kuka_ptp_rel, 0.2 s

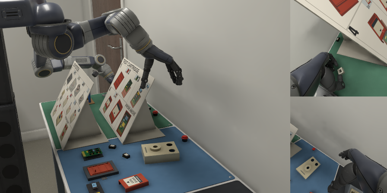R joints -28 96 77 124 -65 -100 -92, 392 -331 322, 0 0 -100, 100 0 0, 96, tips 15 -12 123, 21 106 124, 4 106 125, -13 107 122, -28 104 102. L joints 84 43 -82 71 76 -62 -63, 456 383 14, 0 -1 -100, -77 64 -1, 17, tips 17 -24 106, 17 -70 108, 6 -44 74, -10 -40 66, -21 -39 60. Torso joints 651. Base. Camera -39 -1336 666, 33 88 -34, 93 -36 -4

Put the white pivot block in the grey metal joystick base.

L: PTP_REL {A1 -0.29, A2 -0.15, A3 -0.79, A4 -1.09, A5 0.12, A6 1.21, A7 -0.67}
L: GRIP(17.0)
